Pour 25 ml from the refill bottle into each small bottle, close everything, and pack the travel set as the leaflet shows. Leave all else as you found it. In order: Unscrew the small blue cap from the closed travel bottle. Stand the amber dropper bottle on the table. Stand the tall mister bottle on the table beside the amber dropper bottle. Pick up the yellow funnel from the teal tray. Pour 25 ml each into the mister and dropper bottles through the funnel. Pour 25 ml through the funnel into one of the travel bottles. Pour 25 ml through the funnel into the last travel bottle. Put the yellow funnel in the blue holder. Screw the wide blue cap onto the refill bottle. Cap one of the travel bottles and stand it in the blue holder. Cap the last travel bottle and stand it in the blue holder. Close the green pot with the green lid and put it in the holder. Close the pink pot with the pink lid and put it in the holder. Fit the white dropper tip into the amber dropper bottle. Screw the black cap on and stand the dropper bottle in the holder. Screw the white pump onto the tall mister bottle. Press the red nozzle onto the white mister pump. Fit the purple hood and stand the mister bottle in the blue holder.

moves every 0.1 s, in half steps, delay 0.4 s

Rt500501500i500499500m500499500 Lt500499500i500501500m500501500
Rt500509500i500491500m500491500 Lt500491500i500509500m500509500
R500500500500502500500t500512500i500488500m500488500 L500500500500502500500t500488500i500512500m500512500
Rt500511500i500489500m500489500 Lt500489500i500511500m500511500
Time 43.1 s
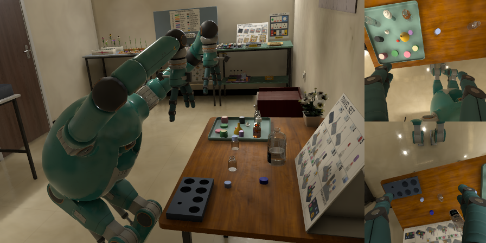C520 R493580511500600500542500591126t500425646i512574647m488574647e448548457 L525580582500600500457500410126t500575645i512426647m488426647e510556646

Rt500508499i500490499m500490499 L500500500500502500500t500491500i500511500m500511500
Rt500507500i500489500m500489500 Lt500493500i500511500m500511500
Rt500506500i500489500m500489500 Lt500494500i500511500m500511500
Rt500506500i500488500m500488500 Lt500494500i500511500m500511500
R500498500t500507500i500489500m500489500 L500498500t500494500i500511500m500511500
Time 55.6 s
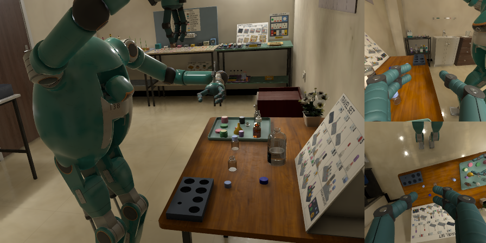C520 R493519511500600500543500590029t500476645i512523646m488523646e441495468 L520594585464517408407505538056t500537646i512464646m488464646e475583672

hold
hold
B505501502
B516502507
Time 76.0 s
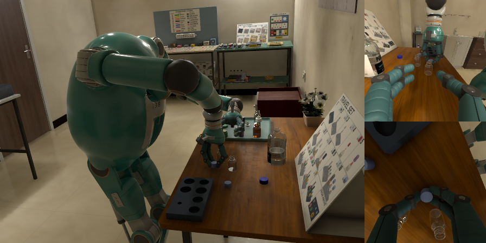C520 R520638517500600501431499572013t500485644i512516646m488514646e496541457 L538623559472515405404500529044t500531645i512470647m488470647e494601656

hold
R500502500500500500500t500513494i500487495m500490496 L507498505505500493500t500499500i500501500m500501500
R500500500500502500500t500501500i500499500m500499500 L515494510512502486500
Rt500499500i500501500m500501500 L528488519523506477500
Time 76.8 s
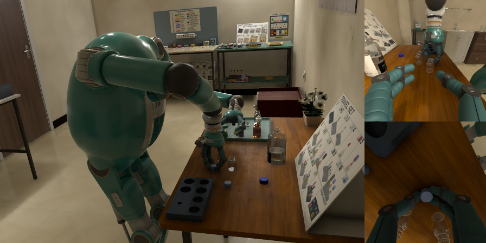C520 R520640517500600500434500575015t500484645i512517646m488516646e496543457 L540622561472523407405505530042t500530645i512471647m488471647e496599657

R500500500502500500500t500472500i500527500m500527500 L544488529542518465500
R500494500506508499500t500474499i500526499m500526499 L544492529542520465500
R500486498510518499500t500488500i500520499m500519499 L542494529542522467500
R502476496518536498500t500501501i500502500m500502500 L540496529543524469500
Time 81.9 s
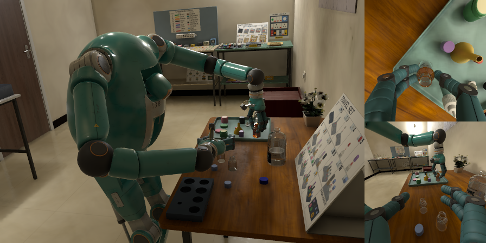C520 R525611514532515594595500468062t500460645i512539647m488539647e438583433 L573633585500600500458500591029t500526646i512479647m488479647e531569647

L498486496500502500500
L495472489500504500500
L485458472500510500500
L472454453500518502500
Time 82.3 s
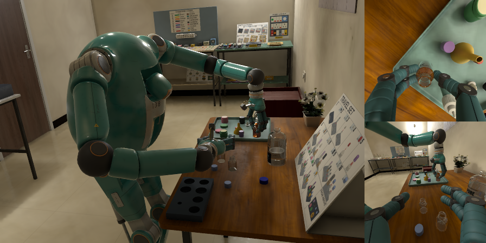C520 R525611514532515594595500468062t500460645i512539647m488539647e438583433 L573633585500600500457500590027t500523645i512480647m488479647e531569647

L462468432500524502500
L454488419500530500500e521502453
L450506415500532500500
L449516413500532500500
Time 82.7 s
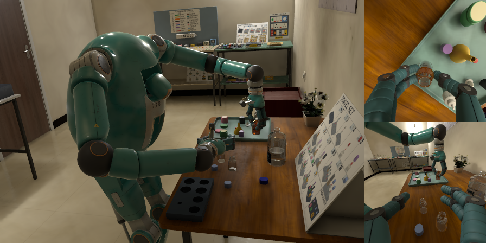C520 R525611514532515594595500468062t500460645i512539647m488539647e438583433 L571627583501600500461500592027t500523645i512480647m488479647e532567646

L451522413500532500500
L452524415500532500500
L457526427498528500500
L465526440498522500500
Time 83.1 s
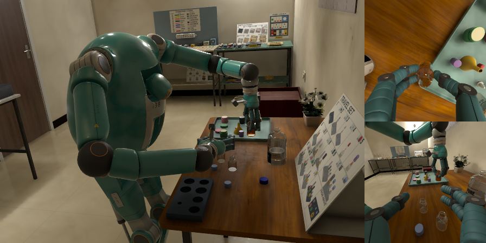C520 R525611514532515594595500468062t500460645i512539647m488539647e438583432 L562624566500600500481500598027t500523645i512480647m488479646e536567636

L477526462500514500500
L490522483
L497514494500502500500
L500508500
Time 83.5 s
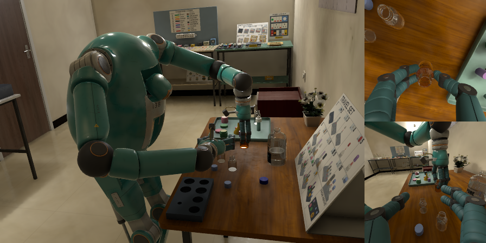C520 R525611514532515594595500468062t500460645i512539647m488539647e438583432 L551629548500600500505500600027t500523645i512480647m488479646e537572622

L500504500
hold
hold
L500502500500502500500t500494498i500506498m500505498
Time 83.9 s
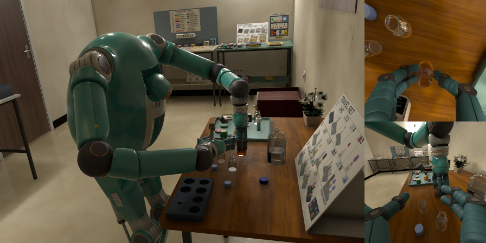C520 R525611514532515594595500468062t500460645i512539647m488539647e438583432 L548633543500600500511500599027t500523645i512480647m488479646e537574616

Lt500499500i500500501m500500501
Lt500501500i500498500m500498500
L500500500500498500500t500502500i500497500m500497500
Lt500503500i500496500m500496500
Lt500507500i500490500m500491500
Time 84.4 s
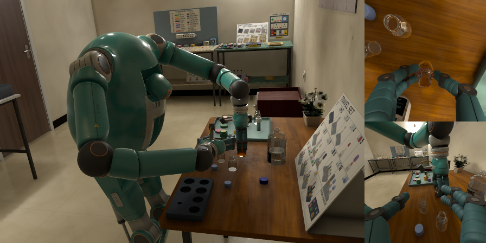C520 R525611514532515594595500468062t500460645i512539647m488539647e438583432 L548634543500600500512500599027t500524645i512480647m488480646e536574617

Li500492500
L500498500t500504500m500495500
L500484500t500501500
L502466504500498500500
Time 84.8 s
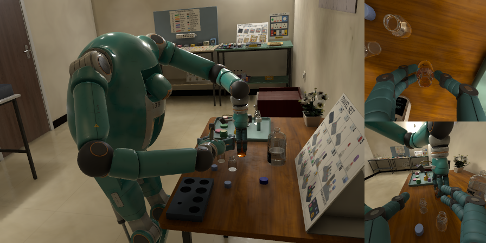C520 R525611514532515594595500468062t500460645i512539647m488539647e438583432 L548634543500600500511500599032t500526645i512477647m488477647e536574617

L508448517500494500500
L514438535500488500500
L523448558500480500500
L532468581500474500500
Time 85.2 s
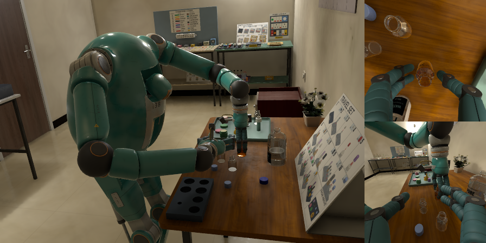C520 R525611514532515594595500468062t500460645i512539647m488539647e438583432 L548633543500600500511500599045t500532645i512469647m488470647e537574617

L537482594500470502500
L540490600500466502500
L540494602500466500500
L540494602500466500500
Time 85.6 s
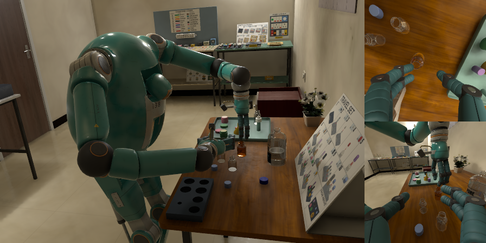C520 R525611514532515594595500468062t500460645i512539647m488539647e438583432 L551621550501600500502500600045t500532645i512469647m488470647e538569624

L540492600500466500500e474472572
L542494600500466500500e474470566
L542494602500466500500
L540494602500466502500
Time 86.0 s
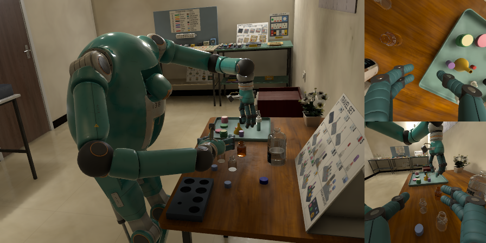C520 R525611514532515594595500468062t500460645i512539647m488539647e438583432 L560618572500600500478500597045t500532645i512469647m488470647e535565642

L540496602500466500500
L540504600502468500500
L538512596502468500500
L535518587500470500500
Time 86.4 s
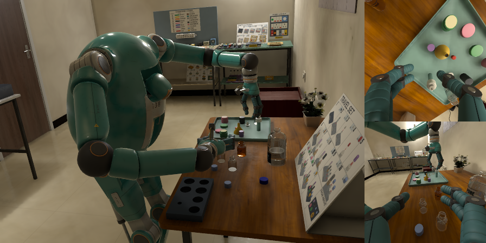C520 R525611514532515594595500468062t500460645i512539647m488539647e438583432 L569617594500600499453501588045t500532645i512469647m488470647e528559657

L526516565500478500500
L517512542500486500500
L509506521
hold
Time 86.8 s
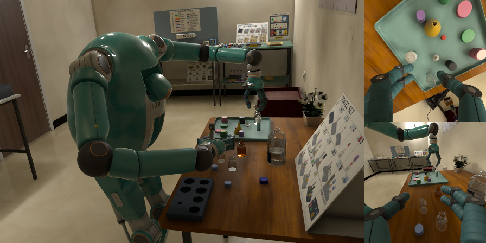C520 R525611514532515594595500468062t500460645i512539647m488539647e438583432 L578617616500600500433500574045t500532645i512469647m488470647e523555666

L500500500502500498500
hold
hold
L500510496t500496500i500504499m500503500
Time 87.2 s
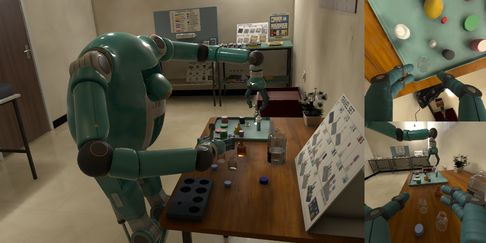C520 R525611514532515594595500468062t500460645i512539647m488539647e438583432 L582620626499600499424500565045t500532645i512469647m488470647e521555668

L499522494t500497499m500503499
L500538496t500497500m500503500
L500548498t500497499i500503499m500503499
L500540498t500492499i500506499m500506499
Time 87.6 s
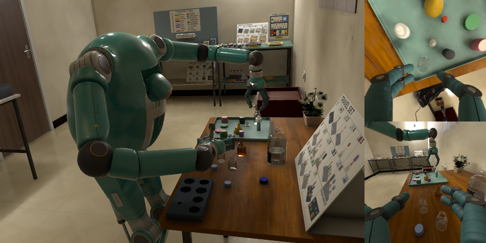C520 R525611514532515594595500468062t500460645i512539647m488539647e438583432 L582620626500600500424500565045t500532645i512469647m488470647e521555668

L500524500t500499500i500501500m500501500
L500512500t500496500i500504500m500504500
Lt500504501i500497501m500497501
Li500498501
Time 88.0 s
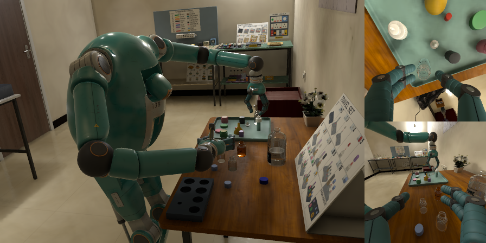C520 R525611514532515594595500468062t500460645i512539647m488539647e438583432 L582628625500600500424500565038t500528645i512473646m488473646e521559667

hold
Lt500496500i500504500m500504500
L500500500500502500500t500496500i500505500
Lt500496500i500505500m500505500
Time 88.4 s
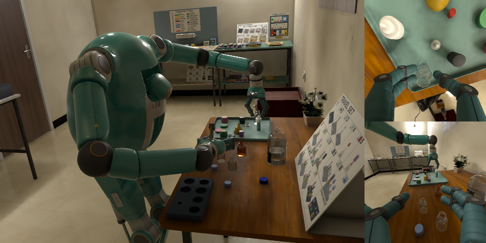C520 R525611514532515594595500468062t500460645i512539647m488539647e438583432 L582631625500600500424500565031t500524645i512476646m488476646e521561666

Lt500496500i500505500m500505500
L500500500500498500500t500496500i500505500m500505500
Lt500501500i500505500m500505500
Lt500498499i500502499m500502499
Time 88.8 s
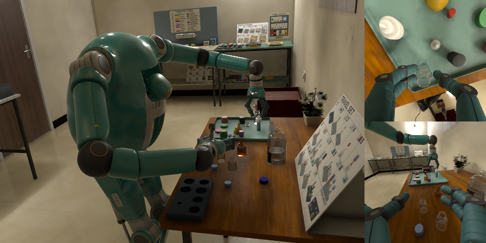C520 R525611514532515594595500468062t500460645i512539647m488539647e438583432 L582631625500600500425500566029t500524645i512478647m488477647e521561666

L500500500t500492497i500505498m500505498
Lt500486495i500507497m500507497
L500496498t500486495i500508497m500508497
L497484494500502500500t500487496i500509497m500509497
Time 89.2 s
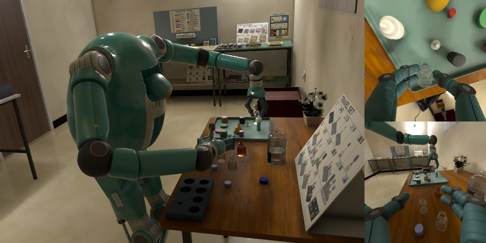C520 R525611514532515594595500468062t500460645i512539647m488539647e438583432 L582631625500600500424500565026t500523646i512480647m488480647e521561666

L495468491500504500500
L487446475500510500500i500510497
L477428458500518502500
L467422444500524500500
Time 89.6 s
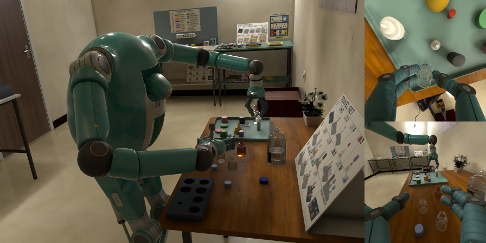C520 R525611514532515594595500468062t500460645i512539647m488539647e438583432 L582630625500600500424500565023t500521644i512481646m488481646e521561666

L459432430500530500500e515474492
L456458421500534502500e520488481
L452486415500536502500
L449512411498538502500
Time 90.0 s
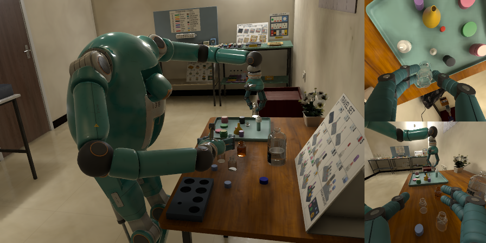C520 R525611514532515594595500468062t500460645i512539647m488539647e438583432 L578617618500600500431500573023t500521645i512481646m488481646e521556667

L447532410498538502500
L447538408500538500500
L447542408500540500500
L449544409498540500500
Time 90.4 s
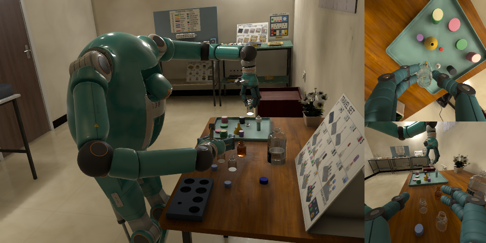C520 R525611514532515594595500468062t500460645i512539647m488539647e438583432 L567610601500600500453500588023t500521645i512481646m488481646e525554663

L449544411498538500500
L454544421500534500500
L462544434500528500500
L475538457500518500500
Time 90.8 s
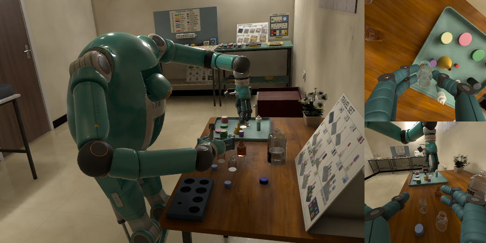C520 R525611514532515594595500468062t500460645i512539647m488539647e438583432 L556619581500600500481500598023t500521645i512481646m488481646e530562653

L485528478500510500500
L495518493
L498512500
hold
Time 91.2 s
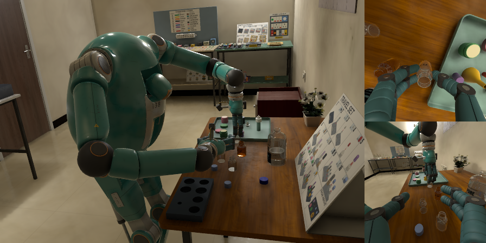C520 R525611514532515594595500468062t500460645i512539647m488539647e438583432 L546628565499600500505500600023t500521645i512481646m488481646e533571639

hold
hold
L500502500
hold
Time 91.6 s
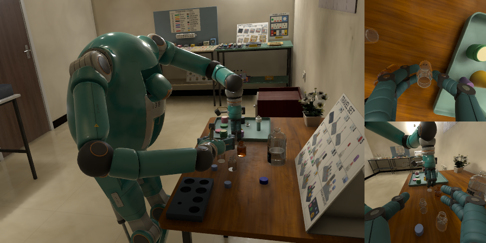C520 R525611514532515594595500468062t500460645i512539647m488539647e438583432 L545632563500600500507500600023t500521645i512481646m488481646e533573637

hold
L500502500500502500500t500494499i500505499m500505499
Lt500499500i500501500m500500501
L500500500t500501500i500498500m500498500
L500500500500498500500t500502500i500497500m500497500
Lt500503500i500496500m500496500
Lt500507500i500492500m500493500
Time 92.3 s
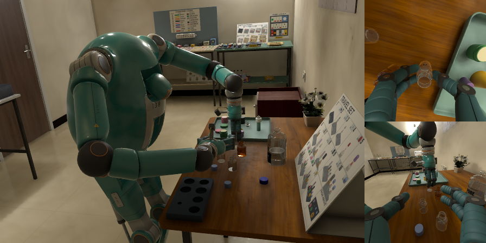C520 R525611514532515594595500468062t500460645i512539647m488539647e438583432 L545632563500600500508500600023t500521645i512481646m488481646e533573637

Lt500505500i500494500
L500498498
L500484498t500501500
L500468502t500501500i500499500
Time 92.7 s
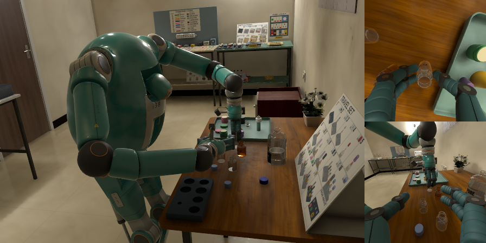C520 R525611514532515594595500468062t500460645i512539647m488539647e438583432 L545632563500600500507500600029t500524645i512478647m488478647e533573637

L504450516500496500500
L508440529500492500500
L515454555500484500500
L519480578500478500500
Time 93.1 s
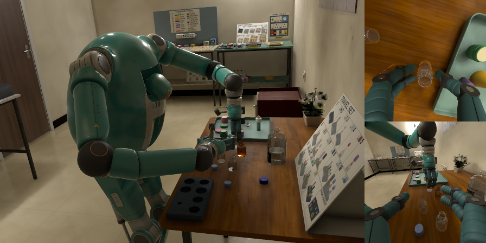C520 R525611514532515594595500468062t500460645i512539647m488539647e438583432 L545632563500600500507500600039t500529645i512472647m488472647e533573637

L521500594500474500500
L524512598500472500500
L524518596500472500500
L523518588500474500500
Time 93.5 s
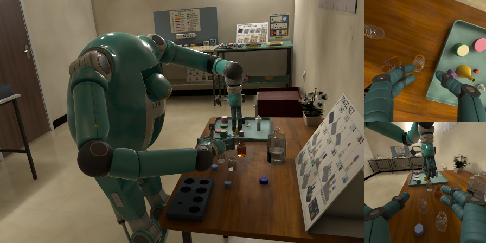C520 R525611514532515594595500468062t500460645i512539647m488539647e438583432 L547620570500600500501500600040t500529645i512472647m488472647e533567643

L516514567500482500500
L509510543500488500500
L505506522
hold
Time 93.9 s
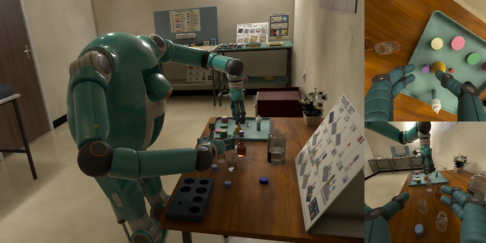C520 R525611514532515594595500468062t500460645i512539647m488539647e438583432 L552622591500600500480501598040t500529645i512472647m488472647e525562660

hold
L502518500502500500500t500496500i500504500m500504500
L502534500t500490500i500505500m500505500
L500536500t500495500i500505500m500505500
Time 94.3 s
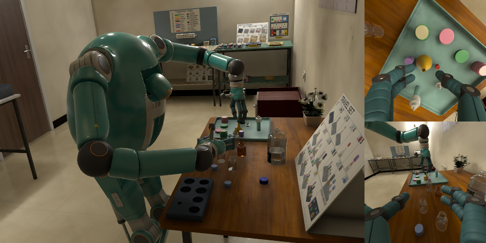C520 R525611514532515594595500468062t500460645i512539647m488539647e438583432 L554624601500600499470501595040t500529645i512472647m488472647e520559667

L500526500t500495500i500505500m500505500
L498516500t500497500i500505500m500505500
Lt500499500i500501500m500501500
Lt500496499i500503499m500503499
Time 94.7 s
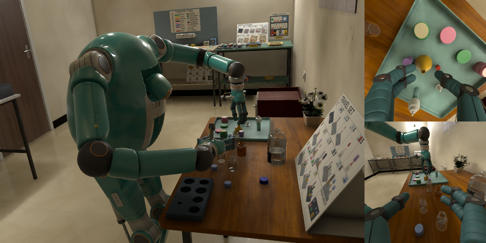C520 R525611514532515594595500468062t500460645i512539647m488539647e438583432 L555628601500600500470500595034t500526645i512474647m488474647e520561667

Lt500499500i500502500m500502500
Lt500496499i500503499m500503499
Lt500496500i500504500m500504500
Li500504500m500504500
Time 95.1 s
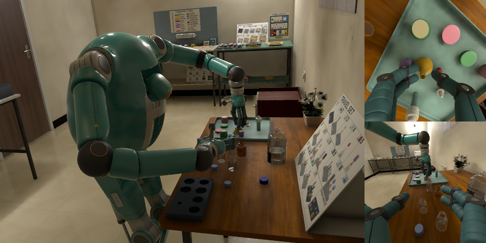C520 R525611514532515594595500468062t500460645i512539647m488539647e438583432 L555631601500600500470500595023t500520645i512480646m488480646e520563666

Lt500497501
Lt500496501i500504501m500504501
Lt500496500i500504500m500504500
Lt500495500i500505500m500505500
Lt500495500i500506500m500505500
Lt500495500i500505500m500505500
